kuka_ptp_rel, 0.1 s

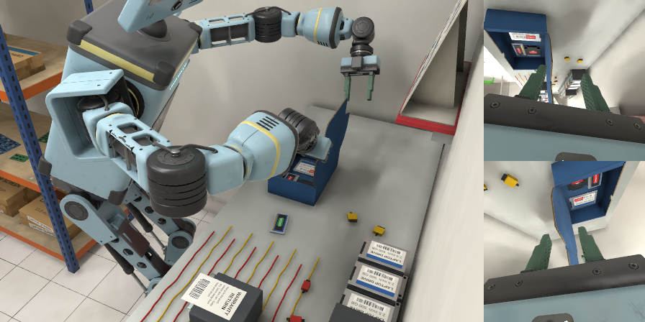R joints 123 51 -100 110 103 -42 -13, 533 -113 200, 26 64 -72, -92 40 2, 44. L joints 121 29 -96 45 135 -81 -101, 666 196 222, -2 -64 -77, 91 -32 25, 56. Torso joints 418. Base. Camera 477 -1034 806, -11 82 -57, 99 14 -1

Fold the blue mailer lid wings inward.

R: PTP_REL {A1 -1.21, A2 -1.38, A3 0.31, A4 -1.46, A5 0.35, A6 0.63, A7 -1.52}
